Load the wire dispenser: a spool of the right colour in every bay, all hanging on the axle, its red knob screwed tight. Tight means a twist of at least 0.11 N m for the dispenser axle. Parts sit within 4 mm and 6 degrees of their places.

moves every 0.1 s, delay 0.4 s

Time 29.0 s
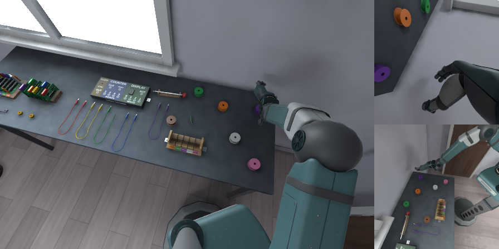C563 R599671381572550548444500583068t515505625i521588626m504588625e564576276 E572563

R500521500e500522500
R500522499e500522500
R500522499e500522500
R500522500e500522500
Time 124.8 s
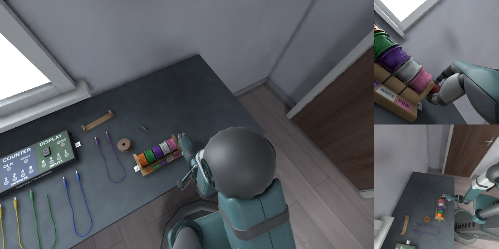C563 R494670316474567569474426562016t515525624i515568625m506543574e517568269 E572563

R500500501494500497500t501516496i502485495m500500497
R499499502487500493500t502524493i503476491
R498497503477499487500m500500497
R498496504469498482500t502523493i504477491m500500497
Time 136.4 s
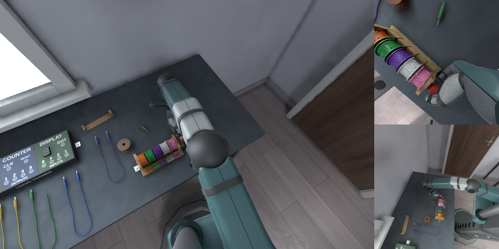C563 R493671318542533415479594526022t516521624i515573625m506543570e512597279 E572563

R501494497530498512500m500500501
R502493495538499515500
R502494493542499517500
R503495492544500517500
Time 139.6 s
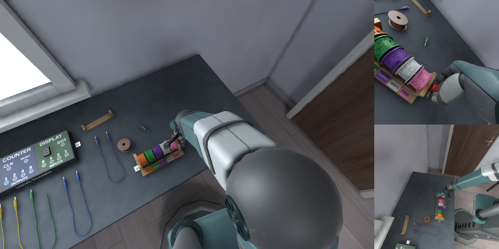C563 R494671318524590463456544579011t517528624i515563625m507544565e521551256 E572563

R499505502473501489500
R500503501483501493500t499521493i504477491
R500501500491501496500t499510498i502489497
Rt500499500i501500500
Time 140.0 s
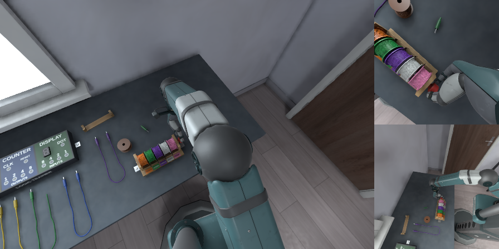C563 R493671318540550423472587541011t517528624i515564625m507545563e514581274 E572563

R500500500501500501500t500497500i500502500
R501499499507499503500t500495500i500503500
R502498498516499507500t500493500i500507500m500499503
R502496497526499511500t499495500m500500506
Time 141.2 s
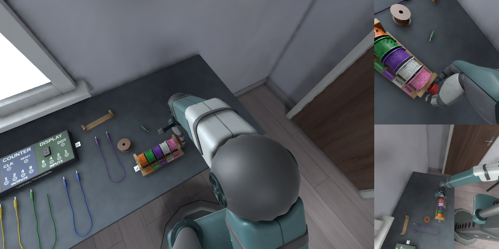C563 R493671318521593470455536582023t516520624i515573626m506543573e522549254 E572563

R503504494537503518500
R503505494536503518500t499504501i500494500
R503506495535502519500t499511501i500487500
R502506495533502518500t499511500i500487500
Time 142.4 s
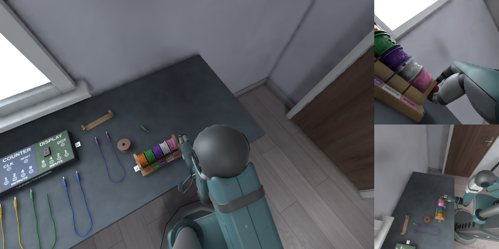C563 R494671316470558576479419554011t514528624i515564626m506543573e515575273 E572563

Rm500500497
R500500501496500498500
R500499502490500494500m500500497
R499498503481499489500
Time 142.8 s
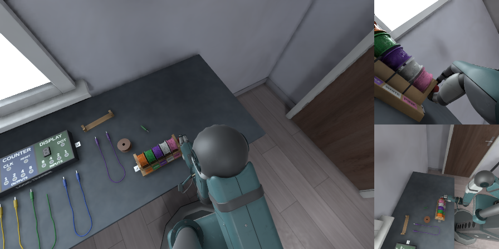C563 R494671316470558576479419554010t514528624i515564626m506543569e515576273 E572563

R498497505471499484500m500500497
R497497506465498481500
R497498506464497481500
R497499506463497481500m500501498
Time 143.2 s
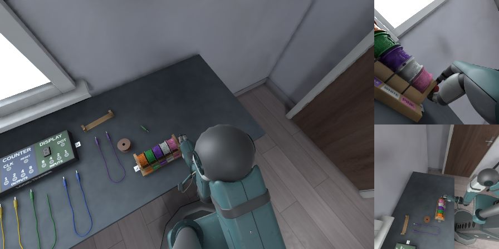C563 R494671317475570567473428564011t515528624i515564625m506543566e517566268 E572563

R497500507462497482500
R497501507461497482500
R497502507459498482500
R497503507457498482500
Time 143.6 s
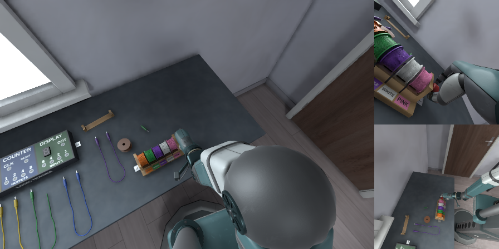C563 R494671317493595531458469585011t515528624i515564625m506543564e523548253 E572563

R497504506456499482500
R497505505456500483500
R498506505458501483500
R498506503462501485500
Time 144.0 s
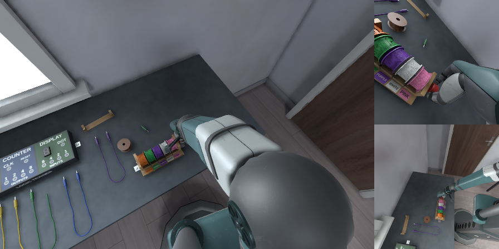C563 R493671318521593469455537581011t517528624i515563625m506544563e522549254 E572563

R499505502469501487500
R500503501479501491500
R500502500488501495500t500516495i503483494
Rt500504499i501496499
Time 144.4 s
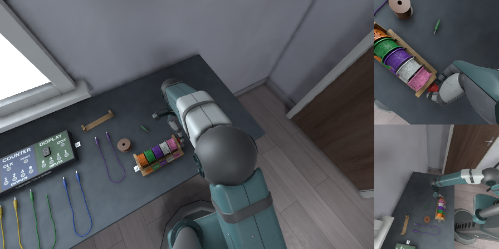C563 R493671318539554425471584545011t517528624i515563625m506544563e514578273 E572563

R501500499499500500500t500498500i500501500
R501499499505499502500t500496500i500503500
R501498499512499505500t500493500i500506500m500500501
R502496497523499510500t499493500i500508500m500499506
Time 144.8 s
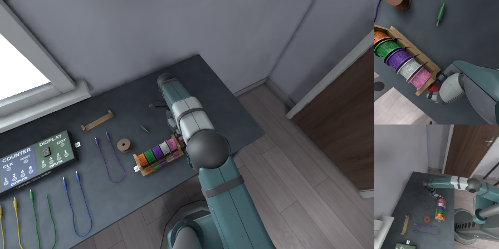C563 R493672318542534416479594527012t517528624i515564625m506544563e512596279 E572563

R502494496532499513500t499496500i500506500m500498507
R503493494539499516500t499499500i500502500m500499507
R503494494543499517500m500500506
R503496493544500517500
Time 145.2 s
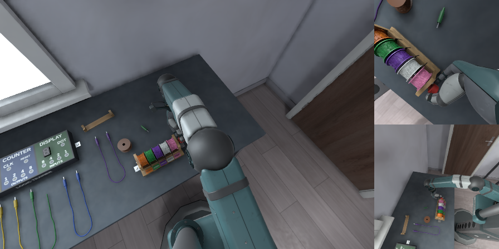C563 R493672318540550423472587541021t517521624i515571626m506544564e514581274 E572563

R503497492543502517500
R503499492542503518500m500501501
R503500492540503518500
R503502493539503518500
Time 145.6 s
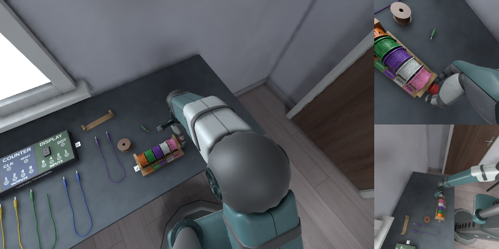C563 R493671318523591465456542579023t516520624i515573625m507543573e521551256 E572563

R503503493537503518500
R503505494536503518500m500500501
R502505495536502519500t499512500i500488500
R502506495535502519500
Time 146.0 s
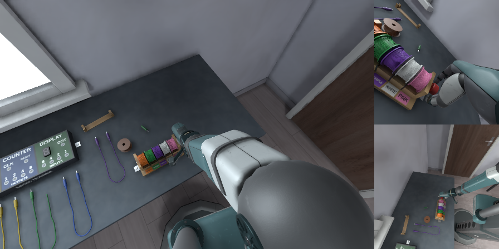C563 R494670317498598520456481588023t516520624i515573626m507544574e524544249 E572563

R502506496528501516500t500512500i501488500
R501505498518500510500t501505498i501496498m500500499
R501504499509500505500t502513495i503487494m500500497
R500503500504500502500t503522492i504479491
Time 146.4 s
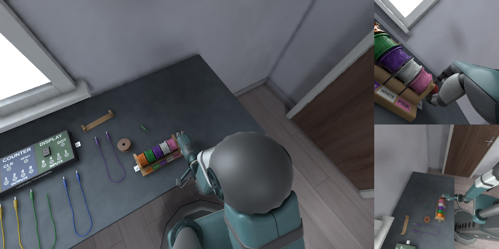C563 R494670316476573564471432567014t515526625i515565626m507544574e518563265 E572563

R500502500499500500500t503522492m500500497
R500500501494500497500t503523493i503477492m500500497
R499499502486500492500t503522493m500500497
R498497504476499486500m500500497
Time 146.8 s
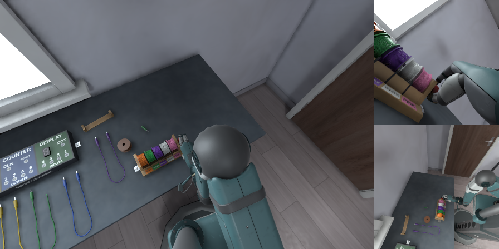C563 R494671316470559575479419555011t515528624i516564625m507544572e515575272 E572563

R497497505468498482500i503477491m500500497
R497498506465498481500
R497498506463497481500m500500497
R497499507462497481500
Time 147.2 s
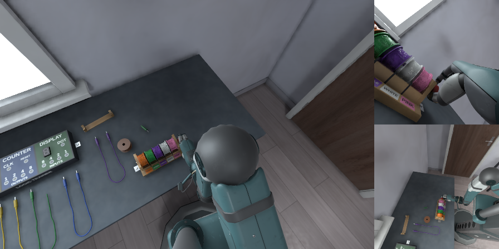C563 R494671317477574563471433568011t515528624i516564625m507544569e518563266 E572563

R497500507461497482500m500500497
R497501507460497482500
R497503507458497482500
R497504507457498483500i504478492m500501499
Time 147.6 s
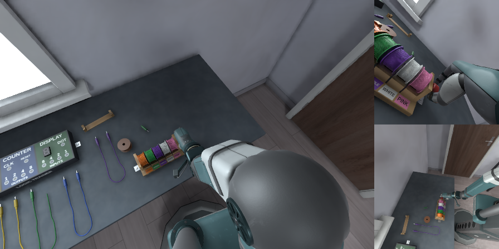C563 R494671318499598518456483588011t515528624i515564625m507544565e524544249 E572563

R497505506457500483500
R498505505460500484500
R498505504463501485500
R499505502468501487500
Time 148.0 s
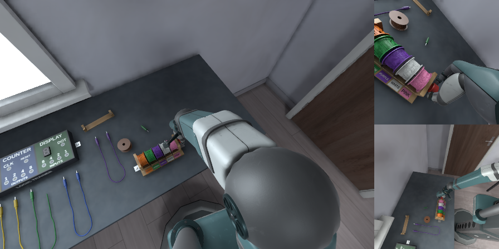C563 R493671318524590463456545578011t516528624i515564625m507544563e521552256 E572563

R499504501474501489500
R499503500481501492500
R500502500488501495500
R500501499493500497500
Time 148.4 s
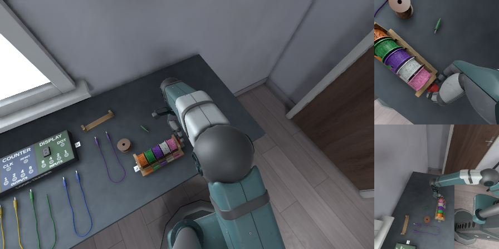C563 R493671318539552424471585544012t517528624i516564625m507545563e514578273 E572563

hold
hold
hold
hold
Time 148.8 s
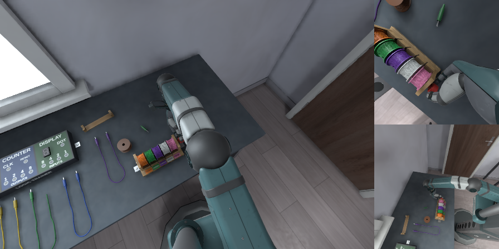C563 R493671318542534416479594528012t517528624i516564625m507545563e512595278 E572563

hold
hold
hold
hold
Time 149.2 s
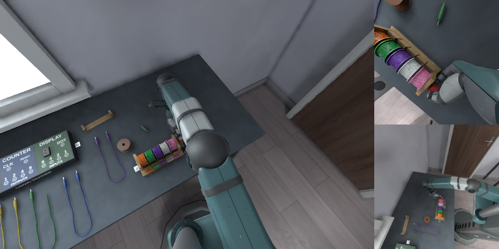C563 R493671318542533416479594527012t517528624i516564625m507545563e512596279 E572563

hold
Rt500523492
Rt500521493i503478492
Rt500510497i501489497
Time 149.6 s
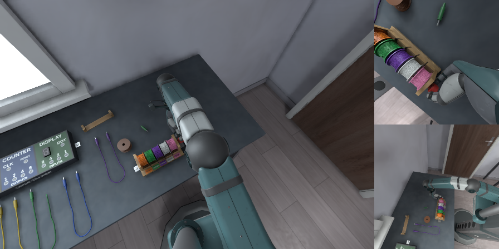C563 R493671318542533416479594527012t517528624i516564625m507545563e512596279 E572563

R501500499t501500500i501500500
Rt501498500i501502500
R501501500t501496500i501504500
Rt500493500i500506500m500499503
Rt499494500i500507500m500499506
Rt498497500i499504500
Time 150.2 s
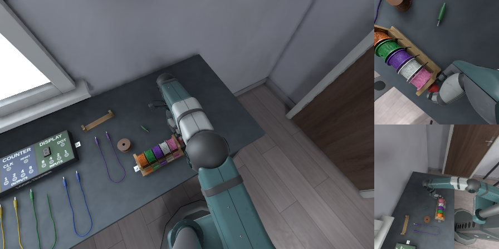C563 R493671318542533416479594527014t516527624i515566625m507545563e512596279 E572563

Rm499500506
R500499499503500501500t499500500m499500506
R500498499507500503500
R500496499516499507500
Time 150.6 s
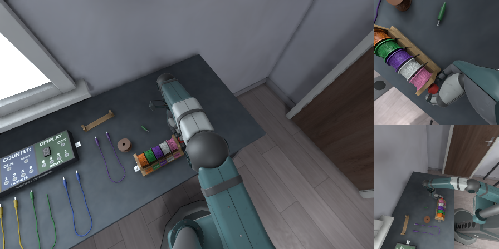C563 R493672318542533415479594526023t516521624i516573625m507544567e512597279 E572563

R501496498526498511500i500499500
R502494496535499514500m500500501
R503493494540499516500
R503494493541500516500t500512500i500489500
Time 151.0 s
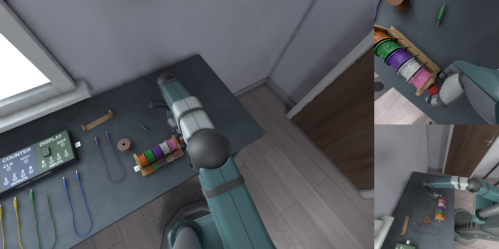C563 R493672318541539418476592532023t515520624i515573625m506543573e513586276 E572563

R503496493537500515500i500488500
R502498494528501511500t500511500i501488500
R501499497517501507500t501503499i501497499
R500500499509500504500t501511496i502487495m500500497
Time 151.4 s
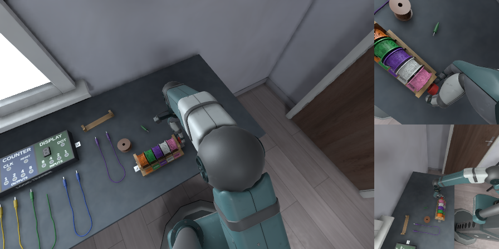C563 R493671318530581449460559570022t515521624i515573625m506543574e520555259 E572563

Rt502520492i503478491
R500500500499500500500t502522492i503478491m500500497
R499499501494500498500t503523492i504476491m500500497
R499500503487500495500m500500497
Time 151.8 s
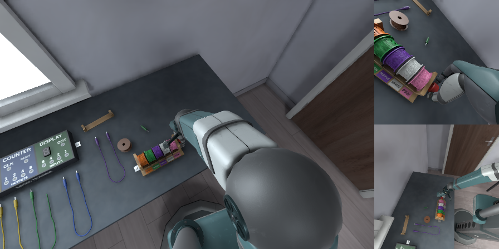C563 R494671317517596479454526585012t515528625i515566626m506543574e523546251 E572563

R498501505477499491500m500500497
R498502505469499488500t503524492m500500497
R497503506465500486500
R498504504464500486500i504479492m500500497
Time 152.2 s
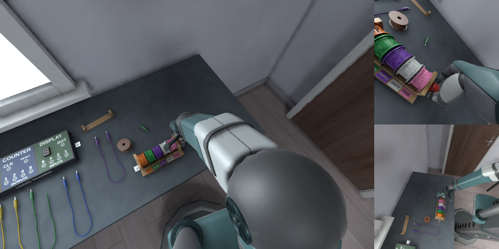C563 R494671317518595476454530584010t515529624i515565625m506544570e523548253 E572563

R499505503466501487500
R499505501471501488500i503480493m500500497
R500505498477501490500
R500504496483501493500t501527491m500501498
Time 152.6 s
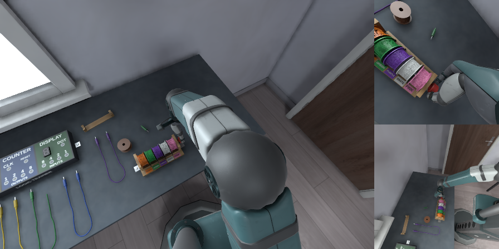C563 R493671318533573440463569562012t516526625i515563624m506544567e516567268 E572563

R501503496489501495500
R501502496494500497500
hold
hold
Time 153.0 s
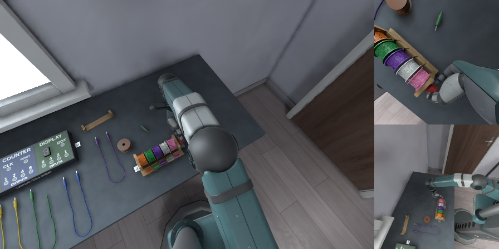C563 R493671319541541419476591534011t516527625i515563624m506544564e513591278 E572563

hold
Rt501513496i502489497
Rt500499500i500499500
R502500496504500502500t500498500i500502500
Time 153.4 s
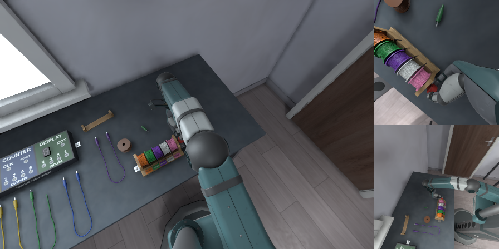C563 R493671319542534416479594527011t515528624i515563624m506545563e512596279 E572563

R502499496510499504500t500496500i500504500
R503495497517499508500t500490499i500511500m500500502
R503492497523498510500t500490500i500513501m500499506
R504486498528499512500t500494500i500508501m500500507
R505482498530499512500t500496500i500505500m500500506
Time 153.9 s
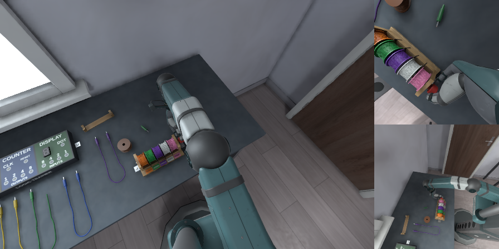C563 R493671318541540418476592533016t515525625i515566625m506545563e513590277 E572563

R507476498530500512500t500491500i500509500m500500506
R508472498530500511500
R508469499529501511500
R508467499525501509500
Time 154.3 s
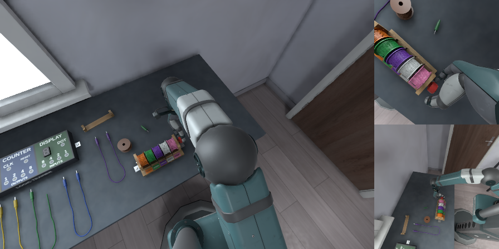C563 R494668319534572439463569562030t515516624i515577625m506544570e518562265 E572563

R508465501517501506500m500500501
R508465503509500503500
R507468504504500501500
R506474503
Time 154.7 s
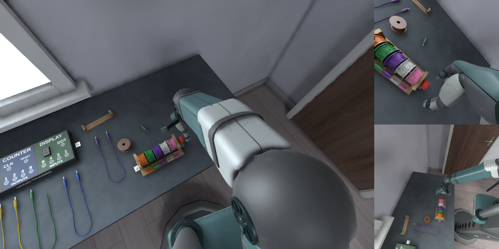C563 R497656320520594473456534583042t515508624i515586625m506544574e526543247 E572563

R504485502
R502495501
hold
hold
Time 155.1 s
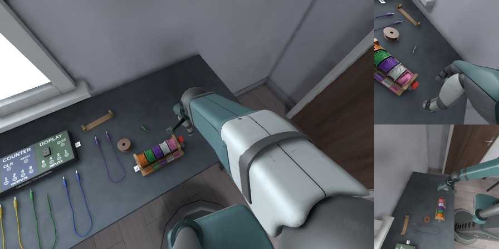C563 R499643321518597481455525586043t515507624i515586625m506544574e531537238 E572563

hold
hold
R500500500500500500500
hold
